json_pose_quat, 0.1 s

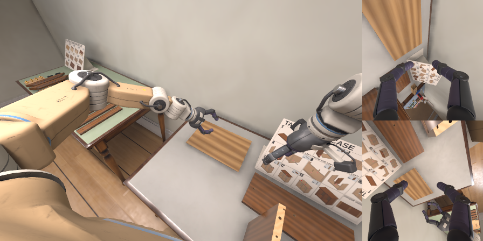R 422 -103 365, 11 13 -99, -75 67 0, 63, tips 0 -41 146, 0 39 147. L 576 128 249, 57 -54 -62, 70 -7 71, 40, tips 0 29 146, 0 -28 147. Base. Head 28 44. Camera 92 42 732, 63 34 -70, 47 -88 0
{"right": {"position": [0.422, -0.103, 0.365], "rotation": [0.076, -0.407, 0.910, 0.036], "gripper": 0.063, "thumb": [0.000, -0.041, 0.146], "index": [0.000, 0.039, 0.147]}, "left": {"position": [0.576, 0.128, 0.249], "rotation": [0.426, 0.729, 0.530, 0.081], "gripper": 0.040, "thumb": [0.000, 0.029, 0.146], "index": [0.000, -0.028, 0.147]}, "base": [0.000, 0.000, 0.000], "head": [0.488, 0.767]}

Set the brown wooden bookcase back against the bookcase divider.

{"right": {"position": [0.421, -0.104, 0.365], "rotation": [0.077, -0.407, 0.910, 0.036], "gripper": 0.064, "index": [0.000, 0.040, 0.147]}, "left": {"position": [0.576, 0.127, 0.250], "thumb": [0.000, 0.030, 0.146]}, "base": [0.017, 0.021, -0.032]}
